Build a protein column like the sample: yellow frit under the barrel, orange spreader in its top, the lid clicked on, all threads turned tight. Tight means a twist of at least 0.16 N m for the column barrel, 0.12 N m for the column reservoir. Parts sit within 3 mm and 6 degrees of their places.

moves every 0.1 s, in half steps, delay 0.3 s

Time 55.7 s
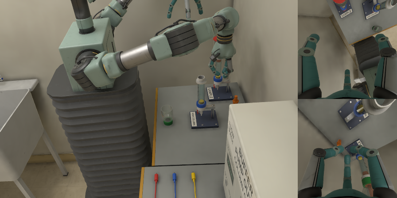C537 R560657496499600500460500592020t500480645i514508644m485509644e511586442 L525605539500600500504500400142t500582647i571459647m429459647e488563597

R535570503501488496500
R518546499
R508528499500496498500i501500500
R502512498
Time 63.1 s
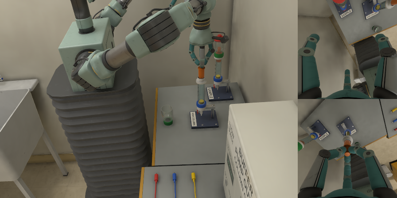C537 R534632481500600500409500458009t500488646i510506646m489507646e496569421 L525605539500600500504500400142t500582647i571459647m429459647e488563597

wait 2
R496504501
R496512501
R496524501
R498530500
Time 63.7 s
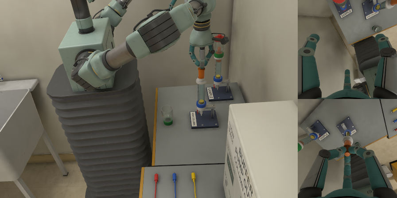C537 R534633481500600500409500458009t500488646i510506646m488507646e496569421 L525605539500600500504500400142t500582647i571459647m429459647e488563597

R498534500
R498534500
R496526501
R496518501t500507497i490494495m510494495
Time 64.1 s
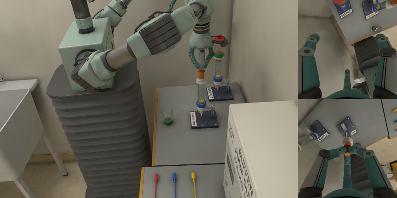C537 R534636481500600500409500458009t500488646i510506646m488507646e497571421 L525605539500600500504500400142t500582647i571459647m429459647e488563597

Rt500502499i497498498m504498498
Rt500499500i501500500m499500500
Rt500498500i502501500m498501500
Rt500497500i503502500m497502500
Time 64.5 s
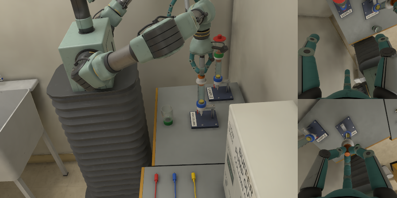C537 R534642481500600500409500458009t500488646i510506646m488507646e499574420 L525605539500600500504500400142t500582647i571459647m429459647e488563597

Rt500496500i503502500m497502500
Rt500493500i507504500m494503500
Rm496502500
Rt500496500
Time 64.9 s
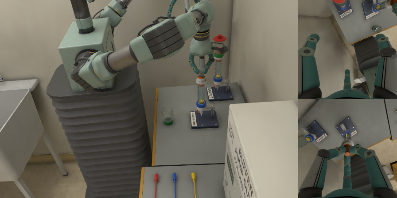C537 R534642481500600500409500458015t500485647i513507646m486508646e499574420 L525605539500600500504500400142t500582647i571459647m429459647e488563597

hold
R498496500t500496500i504502500m497502500
R498486500t500488500i510506500m489506500
R496474501t500480500i517510500m483510500
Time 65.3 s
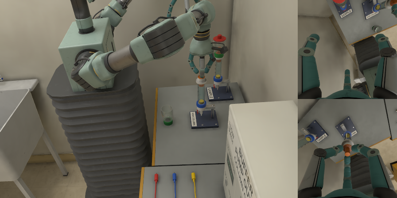C537 R534642481500600500409500458027t500479647i519511646m481510646e499574420 L525605539500600500504500400142t500582647i571459647m429459647e488563597

R492456501500494500500
R486446502500486500500
R466456505500468500500
R445480509500448500500
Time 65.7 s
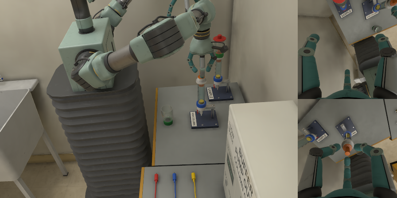C537 R534640481500600501409500458054t500464647i530517647m470517646e498573420 L525605539500600500504500400142t500582647i571459647m429459647e488563597

R419522511500422500500
R405554511500400500500
R396586508500382500500
R396604506500372500500e518544485
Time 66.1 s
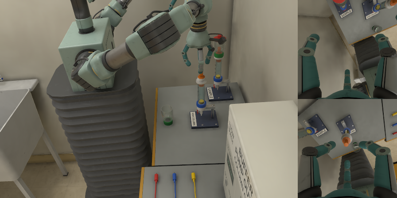C537 R530634482500600501417500445068t500458647i536521647m464520646e495570420 L525605539500600500504500400142t500582647i571459647m429459647e488563597

R399620503500366500500e525550494
R405624501500366500500
R417620501500374500500
R431608499500388500500
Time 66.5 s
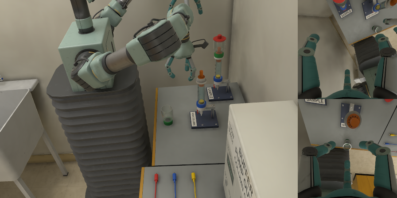C537 R514646483500600500466500406068t500458647i536521647m464521646e496574416 L525605539500600500504500400142t500582647i571459647m429459647e488563597

R449590500500410500500
R465570499500430500500
R480546499500456500500
R488528500500476500500
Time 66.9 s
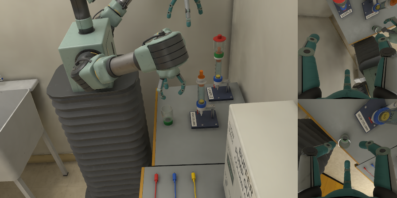C537 R498669483500600500546500411068t500458647i536521647m464521646e503585418 L525605539500600500504500400142t500582647i571459647m429459647e488563597

R494514499
R496506501
hold
hold
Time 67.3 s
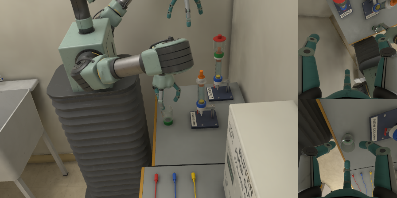C537 R495677483500600500568500427068t500458647i536521647m464521646e506589420 L525605539500600500504500400142t500582647i571459647m429459647e488563597

R498498500
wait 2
R498506498t500502500i497498500m502499500
R499514496t500506499i493496499m507496499
R499530496t500502500i498499500m502499500
R499542496t500505499i494496499m506497499
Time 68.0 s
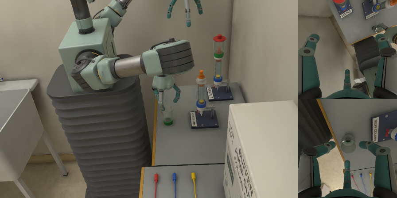C537 R495678483500600500568500427068t500458647i536521647m464521646e506590420 L525605539500600500504500400142t500582647i571459647m429459647e488563597

R500550498t500498501i502501501m498502501
R500548498t500503500i497498500m503499500
R498536500t500504501i496498501m503498501
R498524500t500505500
